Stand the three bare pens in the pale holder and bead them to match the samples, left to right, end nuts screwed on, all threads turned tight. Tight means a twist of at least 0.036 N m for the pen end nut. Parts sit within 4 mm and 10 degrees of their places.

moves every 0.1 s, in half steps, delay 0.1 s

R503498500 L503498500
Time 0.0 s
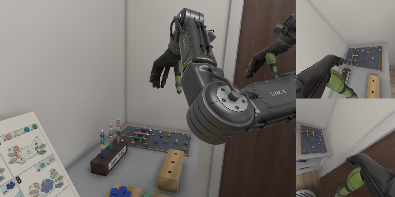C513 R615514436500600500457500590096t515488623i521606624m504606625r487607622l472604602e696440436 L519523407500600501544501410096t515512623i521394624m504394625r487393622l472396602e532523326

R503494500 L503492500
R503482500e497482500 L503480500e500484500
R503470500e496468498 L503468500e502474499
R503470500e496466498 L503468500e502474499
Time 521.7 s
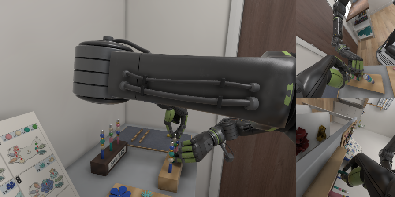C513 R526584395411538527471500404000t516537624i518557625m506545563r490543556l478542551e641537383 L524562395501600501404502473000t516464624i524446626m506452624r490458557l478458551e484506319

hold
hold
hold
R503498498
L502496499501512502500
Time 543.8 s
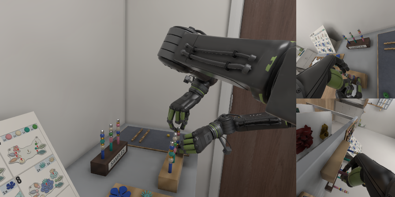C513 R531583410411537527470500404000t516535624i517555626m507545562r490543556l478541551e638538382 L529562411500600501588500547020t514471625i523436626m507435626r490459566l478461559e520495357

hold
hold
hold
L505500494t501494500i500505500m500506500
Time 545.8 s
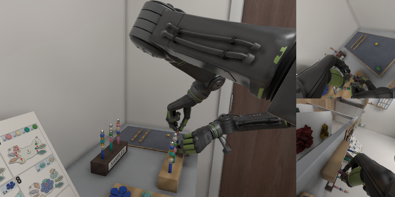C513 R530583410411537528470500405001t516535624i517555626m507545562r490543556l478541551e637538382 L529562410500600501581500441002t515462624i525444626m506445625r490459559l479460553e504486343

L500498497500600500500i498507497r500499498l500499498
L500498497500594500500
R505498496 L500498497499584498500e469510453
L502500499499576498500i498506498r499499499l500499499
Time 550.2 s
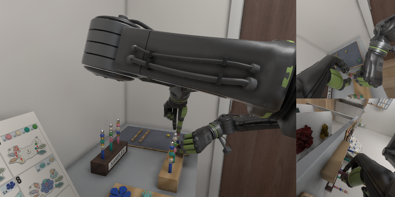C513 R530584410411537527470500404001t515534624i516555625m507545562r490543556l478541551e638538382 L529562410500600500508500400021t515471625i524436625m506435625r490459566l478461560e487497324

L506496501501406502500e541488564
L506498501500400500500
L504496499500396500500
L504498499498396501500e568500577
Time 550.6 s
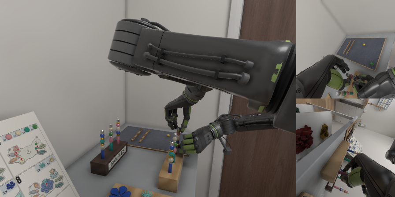C513 R531584410411537527470500404001t515534624i516555625m507545562r490543556l478541551e638538382 L529562411501600501572500430021t515471625i524436625m506435625r490459566l478461560e495496336

L504498499498396501500
L504498499498396501500e567514562
L503498498498396501500e574500558
L503498498498398501500e579484551
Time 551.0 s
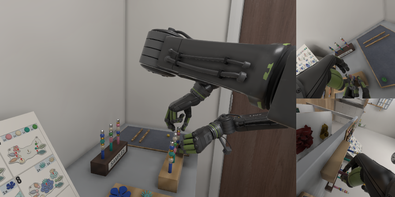C513 R531584410411537527470500404001t515534624i516555625m507545562r490543556l478541551e638538382 L529562411500600501600499501021t515471625i524436625m506435625r490459566l478461560e508497350

L503496498500416500500e561490537
L503496498500442500500
L502496499500468500500e525504514
hold
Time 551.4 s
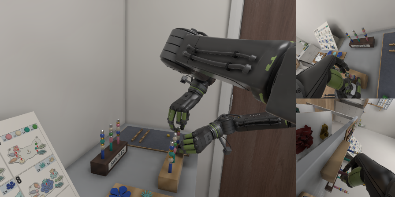C513 R530584410411537527470500404001t515534624i516555625m507545562r490543556l478541551e638538382 L529562411500600500584500554021t515471625i524436625m506435625r490459566l478461560e520495358

hold
hold
L505498496t500496500i500504500m500504500
L508498494t500494500i500505500m500505500
L506496495i500505500m500505500
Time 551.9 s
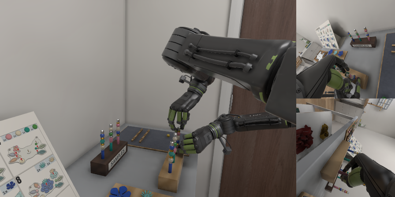C513 R531584410411537527470500404001t515534624i516555625m507545562r490543556l478541551e638538382 L529562411500600501583499556019t515470625i524437626m506436625r490459566l478461560e522495358

Lt500495500i500506500m500505500
Lt500495500i500505500m500505500
Lt500495500i500506500m500505500
Lt500498499i500502499m500501499
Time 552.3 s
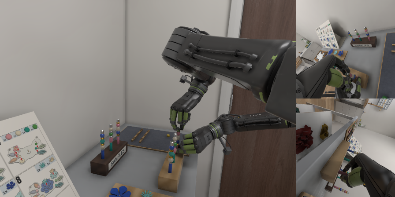C513 R530584410411537527470500404001t515534624i516555625m507545562r490543556l478541551e638538382 L530562411500600501583499556007t515465625i524443626m506442626r490459566l478461560e522495358

L503498498500504500500t501494498i499503499m500502499
L502498499500522500500t501489496i499504498m500504497r500500497l501499498
L502498499500546500500t502487496i499505498m500506497
L500498497500574500500r500500497l501499497e468476476
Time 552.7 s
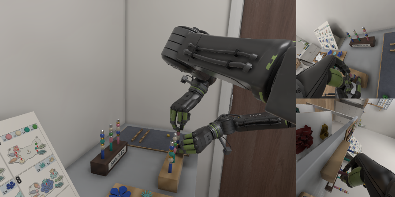C513 R531584410411537527470500404001t515534624i516555625m507545562r490543556l478541551e638538382 L530562411500600501587499550004t515463624i524445626m506443625r490459565l479461559e521494358

L500498497500594500500i499506498r500500497l501500497
L500496497500602500500t500489496
L500496497500602500500i498506498r500500497l500500498e442480448
L500498497500602500500
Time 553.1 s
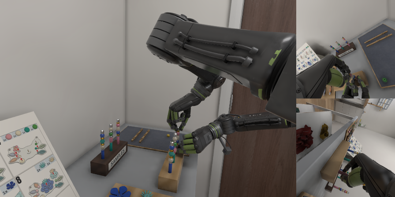C513 R530584410411537528470500405001t515534624i516555625m507545562r490543556l478541551e638538382 L529562411501600500599500486002t516462624i524445625m506444625r490460561l479461556e511489350

L500498497500602500500r500499497l500500498e436498435
L499498496500604500500
L499498496500602500500r500499497l500499498e441512429
L500498497500592500500
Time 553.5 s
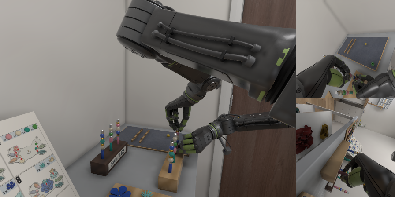C513 R530584410411537528470500405001t515534624i516555625m507545562r490543556l478541551e638538382 L529562411500600500560500420002t516462624i524445626m506444625r490459559l479460553e497487336

L502498499500584500500e469510453
L502500499499578498500t499490497r500499499l500499499
L499500498499568498500
L499500498499562498500
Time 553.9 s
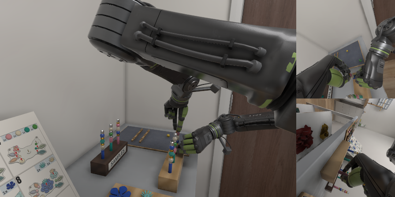C513 R530584410411537528470500405001t515534624i516555625m507545562r490543556l478541551e638538382 L529562410499600500498500400002t516462624i524445626m506444625r490458557l478459552e489489325

L500500500499560498500e487538492
L501498502499562498500e487560499
L503498500499564498500e493564507
L502500499500566497500
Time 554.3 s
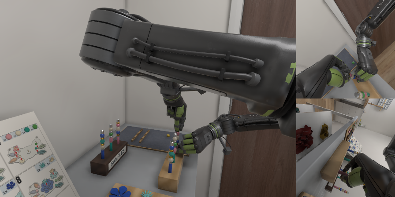C513 R530584410411537528470500405001t515534624i516555625m507545562r490543556l478541551e638538382 L529562410499600500453500412003t515462624i524445625m506444625r490458556l478459551e486497323

L502500499499574498500
L502498499500584500500
L504498499500594500500
L503498500500600500500e557520585
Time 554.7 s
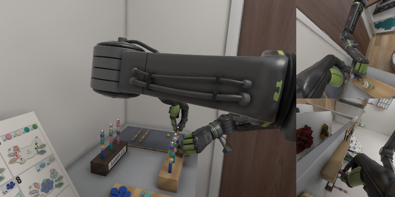C513 R530584410411537528470500405001t515534624i516555625m507545562r490543556l478541551e638538382 L528562411500600501413500450003t515462624i524445626m506444625r490458556l478459551e489506329

L504498502500604500500
L504498499498606501500
L506498498498592501500
L506496498498568501500e577496563
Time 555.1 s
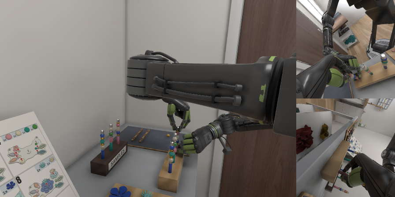C513 R530584410411537528470500405001t515534624i516555625m507545562r490543556l478541551e638538382 L528562411501600501401500515003t515462624i524445625m506444625r490458556l478459551e503510347

L502496496500542503500
L500496497500518503500
hold
hold
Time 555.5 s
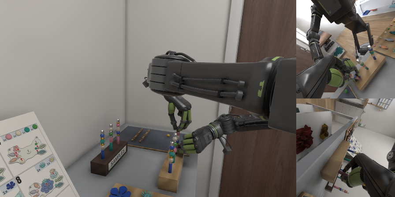C513 R530584410411537528470500405001t515534624i516555625m507545562r490543556l478541551e638538382 L528562411501600501417500556003t515462624i524445626m506444625r490458556l478459551e513509355

hold
L505496496501498502500t499495498i499503499m500502499
L505496496501496502500t499500500i500501500m500501500
L502498496500492500500t500502500i500498500m500498500
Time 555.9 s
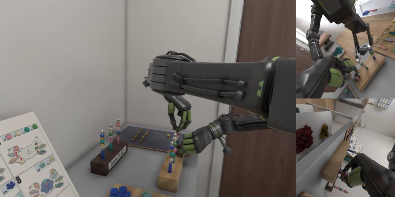C513 R530584410411537527470500404001t515534624i516555625m507545562r490543556l478541551e638538382 L528562411500600501417500556003t515462624i524445626m506444625r490458556l478459551e513509355

L502498496500484500500t500504500i500496500m500496500
L502498496500472500500t500508500i501489500m500492500r500501502l500501501
L502498496500458500500i500490500m500491500r500501504l500501504
L502498496501432502500t500504500i500494499m500495500l500501503e438498449
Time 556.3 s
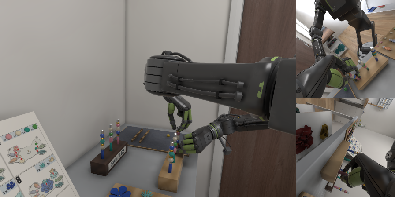C513 R531584410411537527470500404001t515534624i516555625m507545562r490543556l478541551e638538382 L528562411500600501411500545012t515466624i524440626m506439625r490458557l478459552e510509352

L504498495501408502500i499500500m501500500r500501507l501502503
L503496493502398499500m500502500r500501505l501501504e426492415
L504496495502396499500r500501505l501501504
L505496496502402499500l500499503
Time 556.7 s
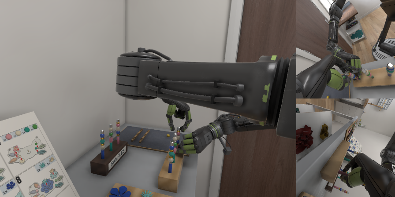C513 R530584410411537527470500404001t515534624i516555625m507545562r490543556l478541551e638538382 L528563411499600500400499494021t515470624i524435625m507435625r490460563l478461555e494508337

L506496498502410499500l500500502e469468443
L503496498503420500500
L503498498501430502500e492458476
L503498498500436500500
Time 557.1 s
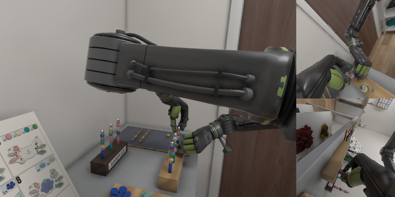C513 R531584410411537527470500404001t515534624i516555625m507545562r490543556l478541551e638538382 L528562411500600501433500425020t515471624i523435626m506436625r490460566l479461559e486502324

L503496498502436499500
L505498496500436500500e501498502
L506498498500436500500e500518507
L503498500500432500500
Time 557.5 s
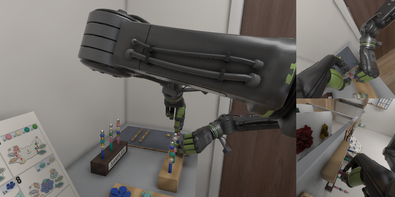C513 R531584410411537527470500404001t515534624i516555625m507545562r490543556l478541551e638538382 L529562410500600500475500403020t515471624i523435626m506436625r490460566l479461560e486496322

L503494500501422502500
L503496500501414502500
L506496501503406500500
L504498499500398500500e550492572
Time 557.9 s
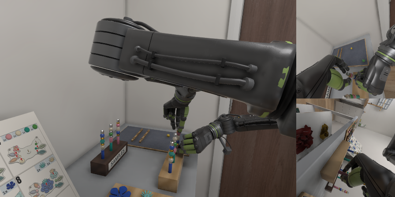C513 R531584410411537527470500404001t515534624i516555625m507545562r490543556l478541551e638538382 L529562410500600500532500405020t515471624i523435626m506436625r490460566l479461560e489497329

L503498500500396500500
L504496499498396501500e568500577
Rt501516495i503485494 L504498499498396501500
L504496499498396501500e567514562
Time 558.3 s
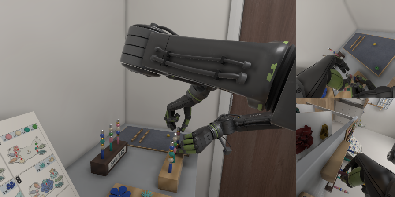C513 R530584410411537527470500404001t515534624i516555625m507545562r490543556l478541551e638538382 L529562411501600501589500454020t515471624i523435626m506436625r490460566l479461560e501496344

L503500498498396501500e575492556
L503498498498398501500e577480548
L504494499500416500500e561492537
L504496499500440500500e546498526
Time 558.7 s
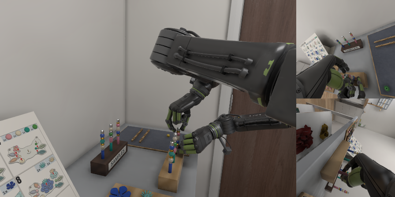C513 R531584410411537527470500404001t515535624i517555626m507545562r490543556l478541551e638538382 L529563411500600501595500530020t515471624i523436626m506436625r490460566l479461560e516495355

L500498497500468500500
hold
hold
hold
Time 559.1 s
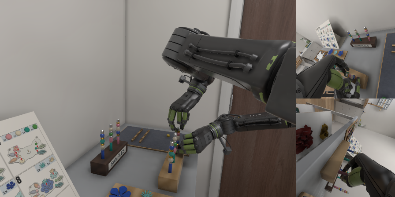C513 R531584410411537527470500404000t515535624i517555626m507545562r490543556l478541551e638538382 L529562411500600501583499556020t515471624i523436626m506436625r490460566l479461560e522495358

L505498494t500497500i500505500m500503500
L507498490t500495500i500506500m500505500
L506498491i500506500m500505500
Lt500495500i500507500m500505500
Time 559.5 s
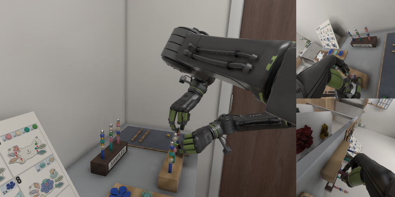C513 R531584410411537527470500404000t515535624i517555626m507545562r490543556l478541551e638538382 L529562410500600501583499556017t515469624i523438626m506437625r490460566l479461560e521495358

Lt500496500i500506500m500505500
Lt500495500i500507499m500505500
Lt500501500i500502499m500505500
L503496498500504500500t501497499i499504499m500501499
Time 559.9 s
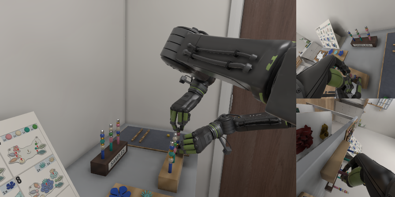C513 R531584410411537527470500404000t515535624i517555626m507545562r490543556l478541551e638538382 L530562410500600501583499556006t515465625i524445626m506444626r490460566l479461560e521495358

L502498499500522500500t501492497i499505498m500502498r500499499l500500499e499490498
L500498500500546500500t501487496i498508498m500503498r500500497l501500497
Rt502515495 L500496500500574500500t501490497i499506498m500503499
L501496502500594500500r500500497e458472466
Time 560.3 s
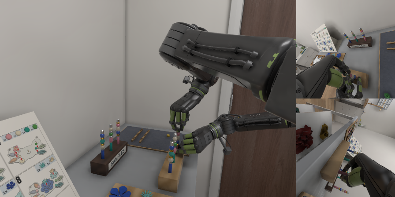C513 R531584410411537527470500404000t515535624i517555626m507545562r490543556l478541551e638538382 L529562410501600500591499540004t515464624i524446626m506445625r490460565l479461559e519492356

L502498499501602502500m500504498r500500497l501500497
L502498499500604500500t501490497i498505498
L500498500500604500500t501489497i498505498m500505498r500500497e438490441
L500498500500602500500t501488496m500505498r500500497l500500498
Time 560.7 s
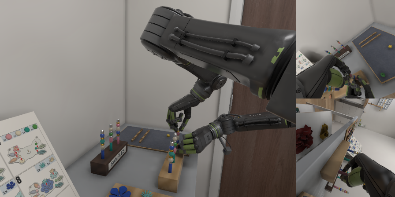C513 R530583410411537528470500405001t516535624i517555626m507545562r490543556l478541551e638538382 L529562410500600501597500477003t515464624i524447626m506445625r491460562l479461555e507487347

L500498497500602500500l500500498e437504430
L500498497500602500500i499506498r499499497l500499498
L500498497500594500500
L500498497500584500500e469510453
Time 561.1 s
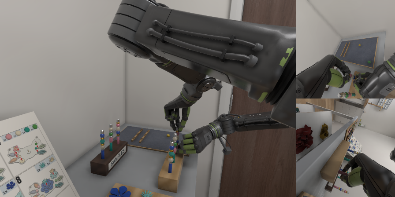C513 R530583410411537528470500405001t516535624i517555626m507545562r490543556l478541551e638538382 L529562410500600500543500410002t515463624i524447626m507445625r491460558l479461553e494487332

L502498499499576498500m499505497r500499499l500499499
L500498500499568498500
L500498500499562498500
L500498500499560498500r500498499l500499499e486542495
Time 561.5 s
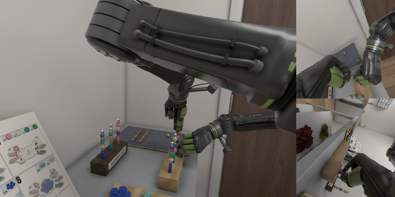C513 R530583410411537528470500405001t516535624i517555626m507545562r490543556l478541551e638538382 L529562410499600500486500401001t515462624i525448626m506445625r490459557l479459551e489489324

L501498502499562498500e485562496
Rt503515495 L500498500499564498500e493564507
L502498499500566497500
L503498498502574499500
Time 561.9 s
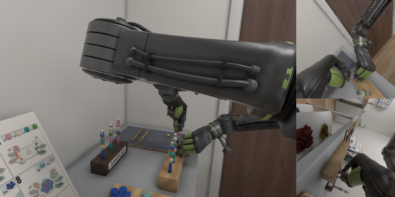C513 R530583410411537528470500405001t516535624i517555626m507545562r490543556l478541551e638538382 L528562411500600500443500418001t515462624i525448626m506445625r490457556l478458550e486500324

L503498500500584500500
L503498500500594500500
L503498500500600500500e558518584
L503498500498604501500
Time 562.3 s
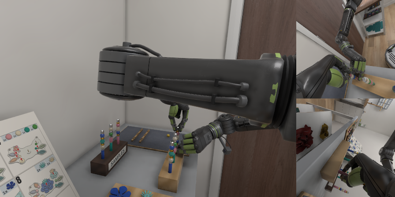C513 R530583410411537528470500405001t516535624i517555626m507545562r490543556l478541551e638538382 L528562411500600501409500458001t515462624i525448626m506444625r490457556l478458550e491508333

L504496499498606501500
L506496498498592501500
L504496499498568501500
L503496498500542503500
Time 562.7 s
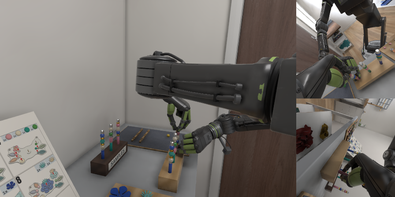C513 R530583410411537528470500405001t516535624i517555626m507545562r490543556l478541551e638538382 L528563411501600501408501539001t515462624i525448626m506444625r490457556l478458550e507510350

L502496496500518503500
hold
hold
Lt500494498i498504498m500505498
